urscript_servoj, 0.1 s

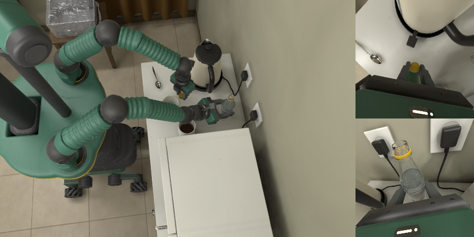R joints -16 46 -6 89 146 16 32, 751 -20 112, 79 29 -54, 34 -94 0, 57. L joints -10 40 4 84 -3 56 57, 553 86 62, -1 0 -100, 67 -74 0, 30. Torso joints 608. Base. Camera 479 -532 1358, 3 36 -93, 100 -8 0
servoj([-0.2809, 0.8033, -0.1016, 1.5600, 2.5502, 0.2767, 0.5615]) # right
rq_move(123) # right
servoj([-0.1689, 0.7065, 0.0784, 1.4693, -0.0581, 0.9709, 1.0019]) # left
rq_move(185) # left
set_torso([0.608])
set_base([0.000, 0.000, 0.0000])

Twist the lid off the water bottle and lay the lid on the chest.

servoj([-0.3055, 0.8698, -0.1462, 1.4802, 2.6050, 0.2620, 0.5652]) # right
rq_move(136) # right
servoj([-0.1669, 0.7603, 0.0855, 1.5039, -0.0744, 0.8748, 0.9482]) # left
rq_move(255) # left
set_base([0.000, 0.000, 0.0001])
